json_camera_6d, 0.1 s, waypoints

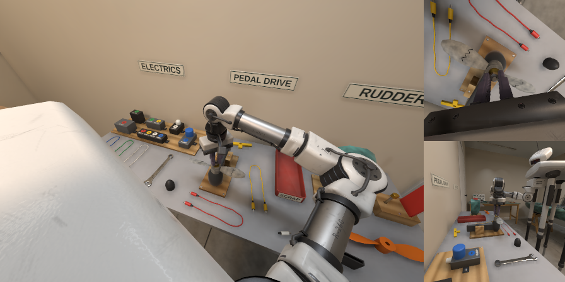R 17 79 601, 1 77 64, -92 25 -29, 16. Base. Camera 602, 0 -77 -64
{"arm": {"position": [0.017, 0.079, 0.601], "rotation": [0.389, 0.584, -0.712, -0.921, 0.255, -0.295], "gripper": 0.016}, "base": [0.000, 0.000, 0.000]}

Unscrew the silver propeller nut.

{"arm": {"position": [0.016, 0.078, 0.602], "rotation": [0.469, 0.562, -0.682, -0.883, 0.306, -0.355], "gripper": 0.026}, "base": [0.000, 0.000, 0.000]}
